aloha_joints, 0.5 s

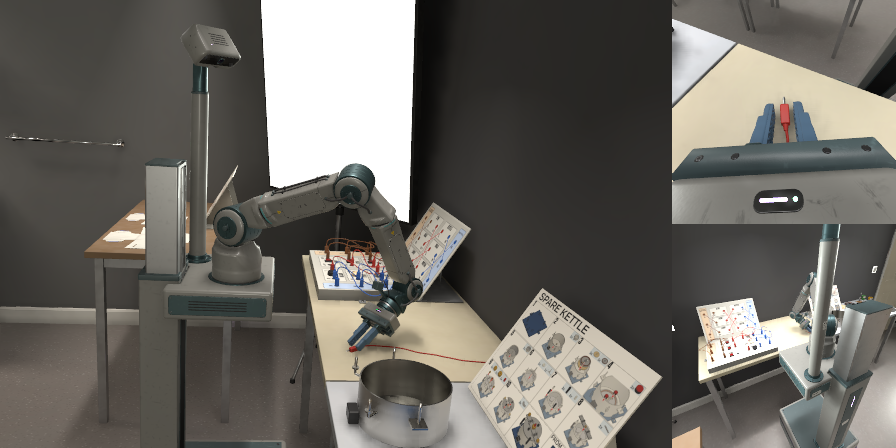R joints 30 60 22 101 -53 83 -6, 402 -210 22, -68 -45 -57, -56 83 1, 23. Torso joints 558. Base. Camera 170 -1601 683, 11 97 -23, 99 -9 7
[0.515, 1.053, 0.392, 1.759, -0.930, 1.445, -0.101, 0.21, 0.558, 0.000, 0.000, 0.000]

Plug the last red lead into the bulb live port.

[0.512, 1.064, 0.388, 1.758, -0.940, 1.431, -0.095, 0.21, 0.558, 0.000, 0.000, 0.000]
